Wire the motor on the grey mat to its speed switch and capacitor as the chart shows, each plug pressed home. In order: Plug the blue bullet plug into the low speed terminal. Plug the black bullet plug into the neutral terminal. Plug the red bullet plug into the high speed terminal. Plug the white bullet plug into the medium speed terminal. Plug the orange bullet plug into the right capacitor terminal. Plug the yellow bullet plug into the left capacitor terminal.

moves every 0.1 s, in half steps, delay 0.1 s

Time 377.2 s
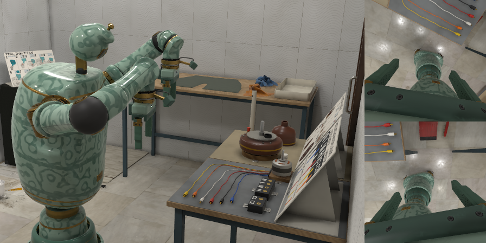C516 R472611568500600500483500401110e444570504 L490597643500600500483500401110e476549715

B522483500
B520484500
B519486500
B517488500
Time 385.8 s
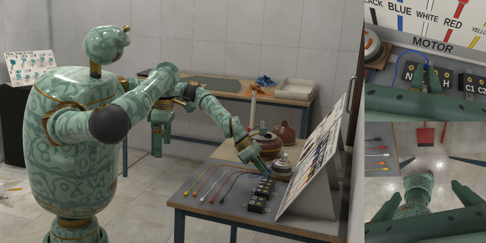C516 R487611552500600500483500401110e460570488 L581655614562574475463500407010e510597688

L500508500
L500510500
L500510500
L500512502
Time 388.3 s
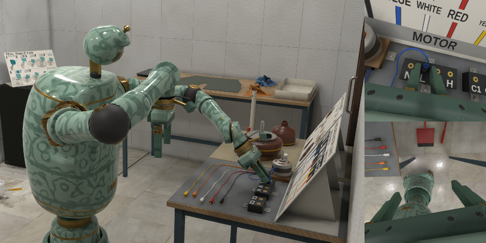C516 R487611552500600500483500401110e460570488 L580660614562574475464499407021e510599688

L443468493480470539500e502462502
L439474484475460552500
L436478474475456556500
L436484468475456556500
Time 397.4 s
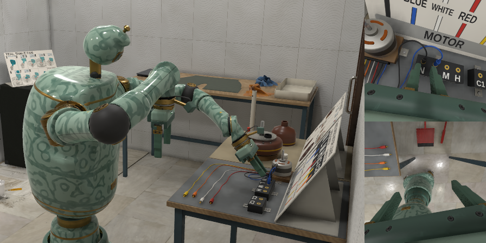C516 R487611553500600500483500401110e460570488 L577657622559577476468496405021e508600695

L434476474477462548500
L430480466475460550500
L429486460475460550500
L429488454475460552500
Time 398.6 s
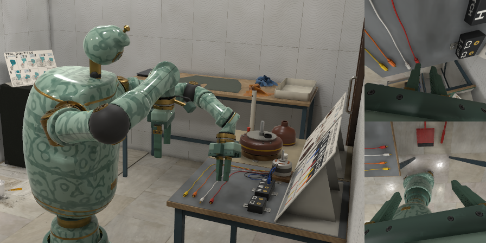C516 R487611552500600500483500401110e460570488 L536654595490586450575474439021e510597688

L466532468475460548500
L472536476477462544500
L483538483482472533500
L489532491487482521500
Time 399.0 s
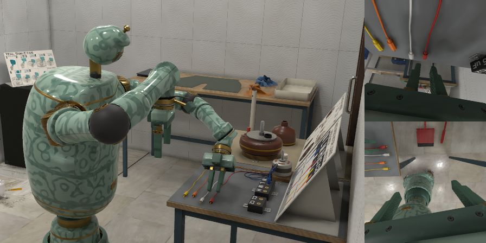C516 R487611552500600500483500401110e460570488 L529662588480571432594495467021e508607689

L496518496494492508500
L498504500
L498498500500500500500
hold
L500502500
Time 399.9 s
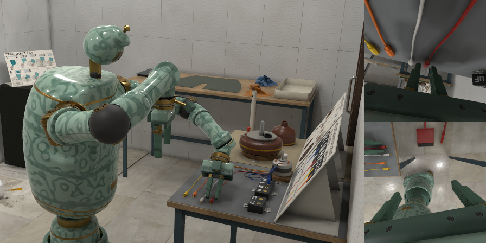C516 R487611552500600500483500401110e460570488 L528667587479567429596500472021e507613690

hold
hold
L500498500500500500479
hold
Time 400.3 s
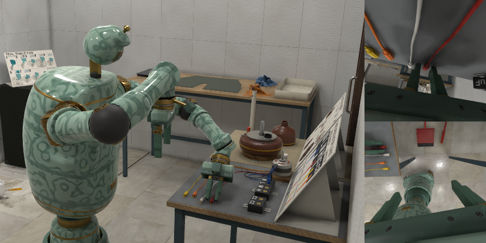C516 R487611552500600500483500401110e460570488 L528668587478567429596500471018e506615689

hold
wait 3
L506472502507512484500
L514446503514524467500
L524442507522534459500e523426477
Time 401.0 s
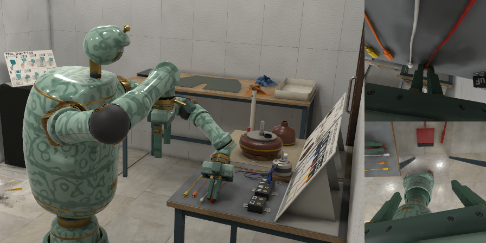C516 R487611553500600500483500401110e460570488 L529666587479569431595496468010e507612689

L535448510525540452500
L547456513525540450500
L555460515525540448500
L559468516525542450500
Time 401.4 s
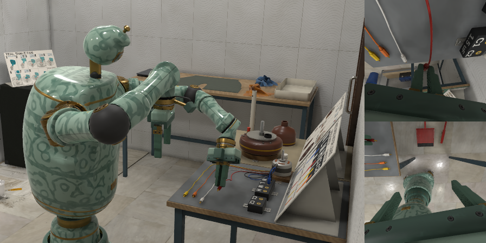C516 R487611552500600500483500401110e460570488 L536655589489585448577474441010e511598683

L563476518527540448500
L565482520527540448500
L567486518525540448500
L567492518525540448500
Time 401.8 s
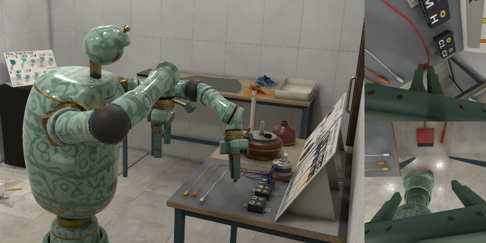C516 R487611552500600500483500401110e460570488 L550649593510593466542465416010e513591677

L563500518525540448500
L561506516525542448500
L557512515523540449500
L549518513523540449500
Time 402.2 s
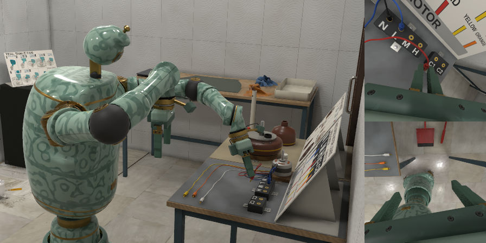C516 R487611552500600500483500401110e460570488 L564649597537590476501474404010e513591676

L541522510523540451500
L530528506520532461500e498520506
L520532503512522473500e498520502
L510522499505512486500
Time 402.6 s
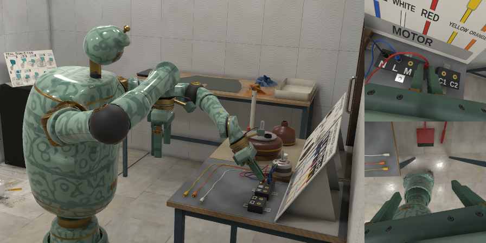C516 R487611553500600500483500401110e460570488 L574653599559577476468495405010e513595677

hold
hold
hold
L498500502
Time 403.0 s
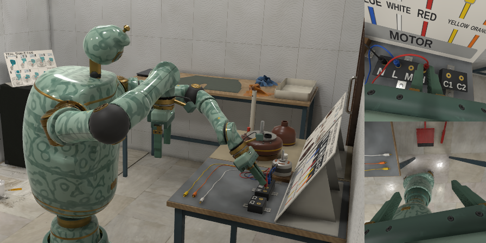C516 R487611552500600500483500401110e460570488 L575656599563574475463500407010e512597677

L498502502
L498506502
L498508500
L500510500
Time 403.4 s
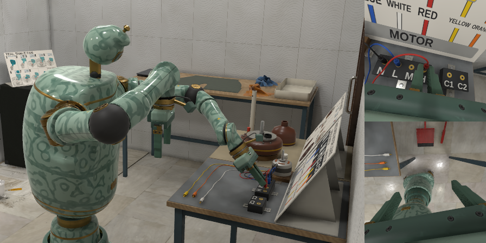C516 R487611552500600500483500401110e460570488 L575657599563574475463500407010e512597677

L500510500
L498510500
L498514502
L498516502
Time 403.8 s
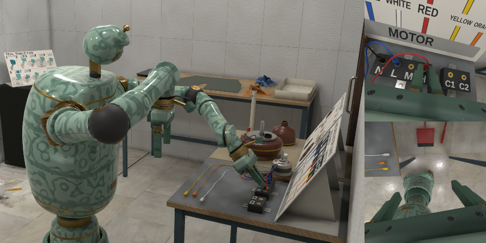C516 R487610552500600500483500401110e460570488 L575659599563573475463500407010e512599677

L498518502
L498520502
L500522502
L500522502
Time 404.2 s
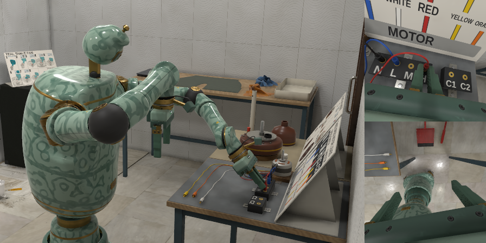C516 R486610552500600500483500401110e460570488 L575660599564572474463499407010e512600677

hold
L498510502
L498506502
L498500502
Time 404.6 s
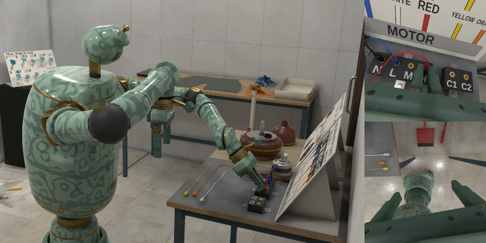C516 R487611552500600500483500401110e460570487 L575661599564573474463499407010e512600677

L498498502
hold
hold
L498496502502500500511
hold
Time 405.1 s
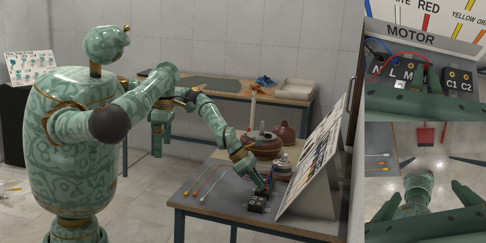C516 R487611552500600500483500401110e460570487 L575661599563574474463499407010e512600677

hold
L498496502500498500500
hold
hold
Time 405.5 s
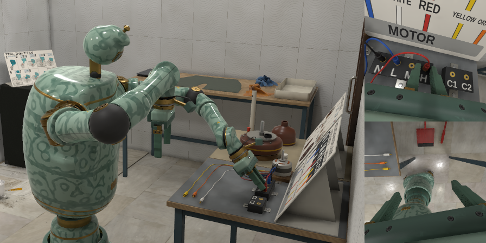C516 R487610553500600500483500401110e460570488 L575661599563574475464500407021e512600677

L492494500
L472482506498498502500
L452470509493490512500e499472522
L438468506486476533500
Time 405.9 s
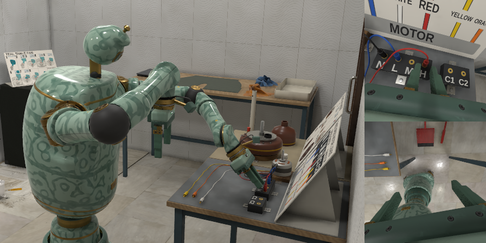C516 R487611552500600500483500401110e460570488 L571658600562575475465498406021e512599679

L432472498479462549500
L427476492475458556500
L423480489475458556500
L419486485475456558500
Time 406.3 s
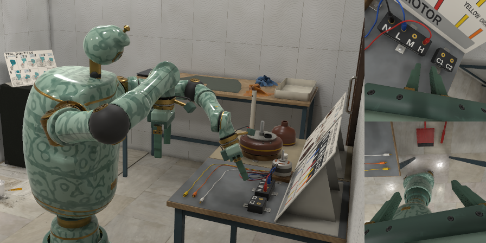C516 R487611552500600500483500401110e460570487 L556652599540589476496476403021e512592681

L421492483475456558500
L423498479475456556500
L424504477473456558500
L428510476473456558500
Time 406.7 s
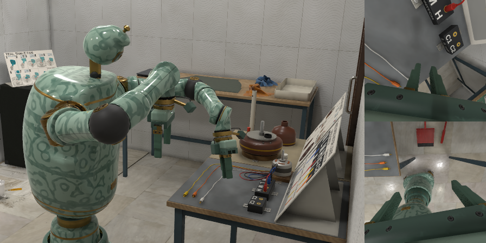C516 R487611552500600500483500401110e460570488 L540651595511594467539466414021e512591682

L433514478473456558500
L439520478473458558500
L447528479473458556500
L457534483475456556500
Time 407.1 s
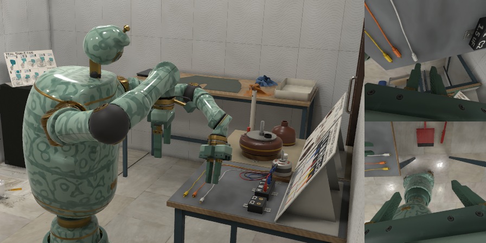C516 R487611552500600500483500401110e460570487 L526655591486585449576476439021e511598686

L467538488477460553500
L477540491480468541500
L488536497487480525500
L494520498495490510500
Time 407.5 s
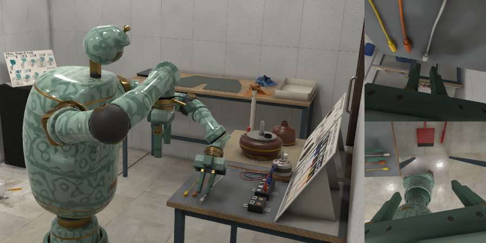C516 R487611553500600500483500401110e460570487 L520663588475569432593498464021e507610691

hold
hold
hold
L498506502498502500500
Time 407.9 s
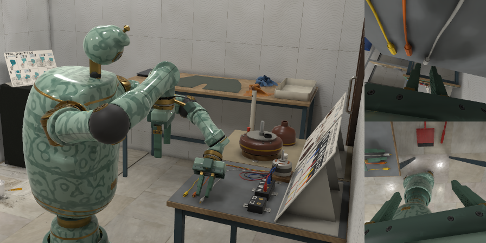C516 R487611552500600500483500401110e460570487 L520665588475568431594500466021e506613692

L496514502
L498516500
L500512500
hold
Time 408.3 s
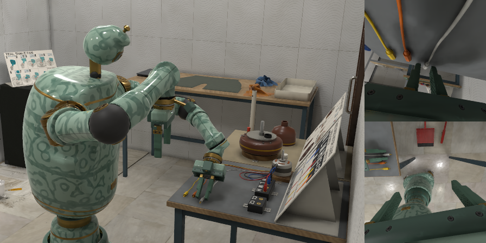C516 R487611552500600500483500401110e460570488 L519668588474567430594500466021e505615692

hold
L498500500500500500479
hold
hold
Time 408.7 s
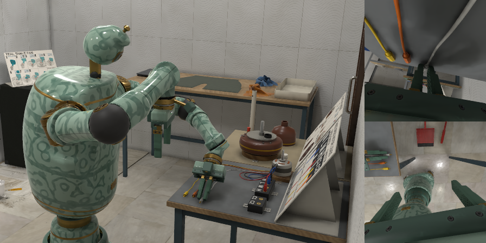C516 R487611552500600500483500401110e460570488 L519668588474567430594500466010e505615692

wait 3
L508472502505512486500
L518446505512526469500
L533440510520534459500e525426476
L545450515523538452500
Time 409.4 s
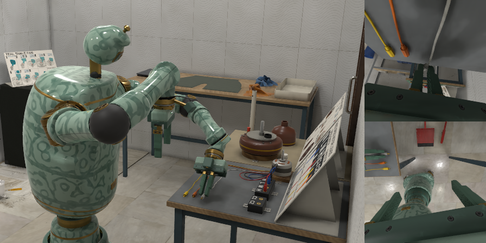C516 R487611553500600500483500401110e460570488 L521663589476572435590491457010e507610691

L559456518523540449500
L567462522523540449500
L576468525523540449500
L582474527523540447500
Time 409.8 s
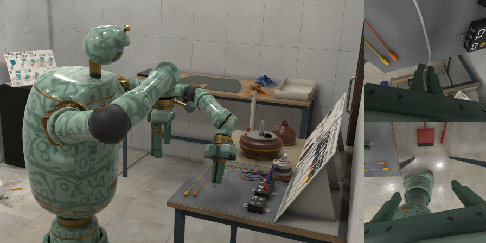C516 R487611552500600500483500401110e460570488 L533653592490588454566471431010e511597685

L582482527523538449500
L584486529523538449500
L586492529523540449500
L584500527523540447500
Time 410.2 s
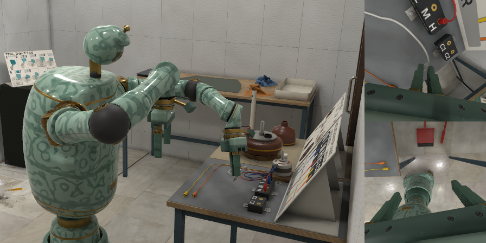C516 R487611552500600500483500401110e460570488 L552649598514594469529466410010e512592681

L578508525523538447500
L569512522523538447500
L561516518523540447500e497518512
L551522515521538451500e497520514
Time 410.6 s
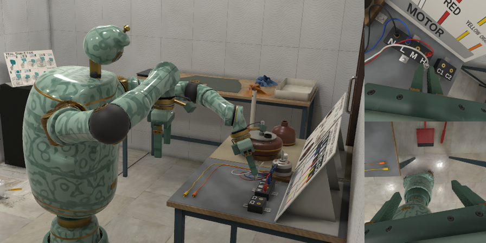C516 R487611552500600500483500401110e460570488 L569650603542588477490479403010e512594681

L537530510516530461500
L524532505510520473500
L512520503505512486500
L502508502
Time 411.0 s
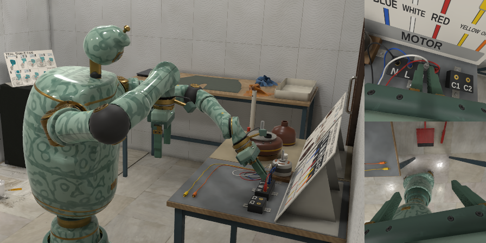C516 R487611552500600500483500401110e460570488 L578655606560576476464498407010e511599682

hold
hold
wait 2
L498500500
L498502502
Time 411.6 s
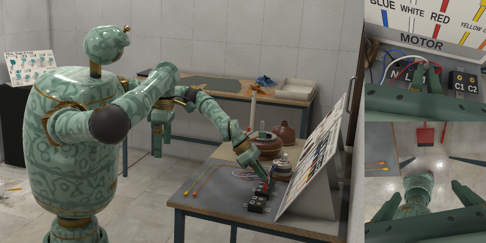C516 R487611552500600500483500401110e460570488 L578656606561575475462500407010e511600683

L498504502
L498508502
L500510500
L500510500
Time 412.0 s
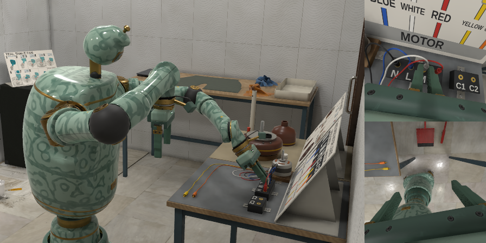C516 R487611552500600500483500401110e460570488 L578658606561575475462499407010e511600683

L500510500
L500514500
L500516500
L500518500
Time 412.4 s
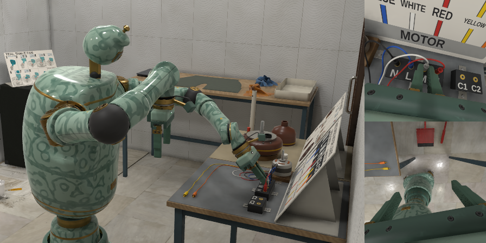C516 R487610553500600500483500401110e460570488 L578659606562574475463499407010e511601683

L500522500
L500524500
L500524500
hold
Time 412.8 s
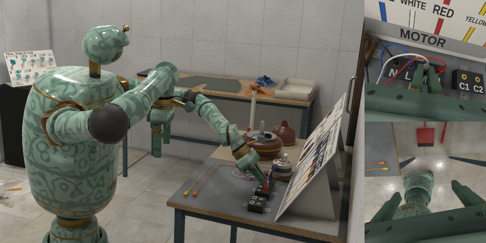C516 R486611553500600500483500401110e460570488 L578661606563574474463499407010e511603683

L500512500
L500508500
L500502500
L500500500
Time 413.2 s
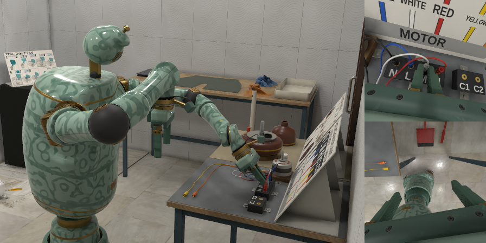C516 R487611552500600500483500401110e460570487 L578661606562574474463499407010e511603683

L500498500
hold
hold
hold
L498498500500500500511
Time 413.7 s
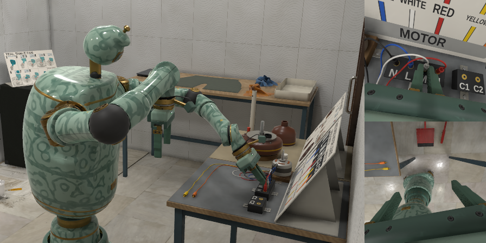C516 R487610552500600500483500401110e460570488 L578661606561575475462499407010e511602683

hold
hold
hold
hold
L486492505500498500500
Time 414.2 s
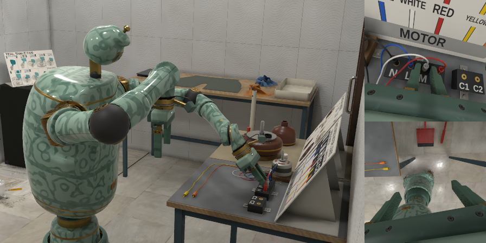C516 R487611552500600500483500401110e460570488 L578661606561575475462499407021e511602683

L468480508498498502500
L450470509493488514500
L438470506484474533500e499468516
L430472500479464545500e500464508
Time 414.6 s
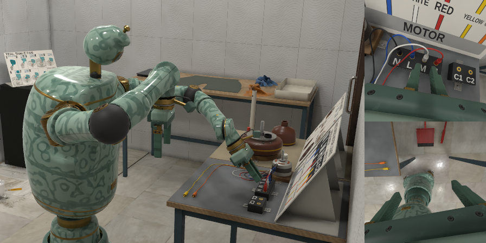C516 R487610553500600500483500401110e460570488 L570656608557578476469493405021e510600686

L424478497477460549500
L419482493477458549500
L417486491477460551500
L417490487475460552500
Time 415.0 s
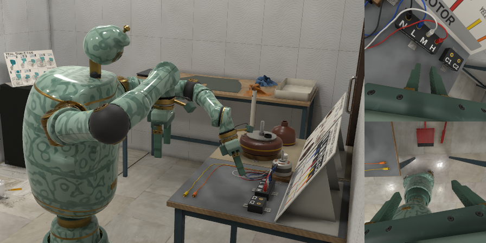C516 R487611552500600500483500401110e460570488 L554652607535590475504472404021e510594689

L417496485475460552500
L417500485477460551500
L417504483475460552500
L425510483475460550500
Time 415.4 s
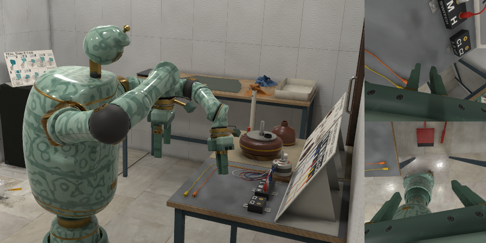C516 R487611552500600500483500401110e460570488 L537651604509593465544465417021e509593692

L427516482475460552500
L433520484475460552500
L441524486475458552500
L451528489477460550500
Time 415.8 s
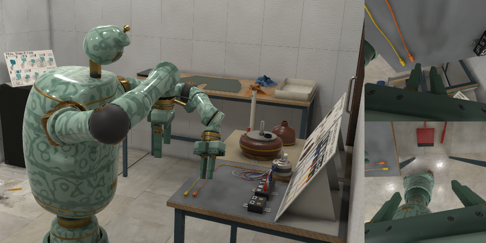C516 R487611552500600500483500401110e460570487 L522655601489585448577475442021e507599698

L459532490477462550500
L471536492478468541500
L484538495486476529500
L492528498493486514500
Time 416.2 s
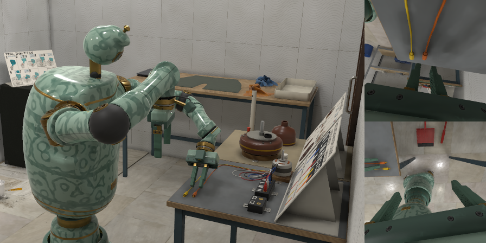C516 R487611553500600500483500401110e460570487 L514663599479569431594497467021e502610704

hold
L498500500498500500500
hold
hold
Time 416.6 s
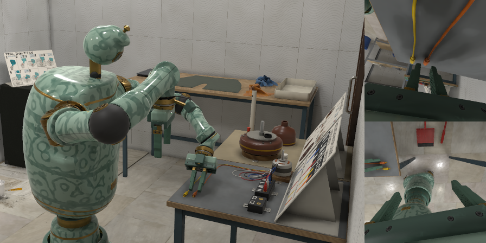C516 R487611552500600500483500401110e460570488 L514665599478567429596500471021e500613705

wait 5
L498504500
L498510500
L498512500
L500510500
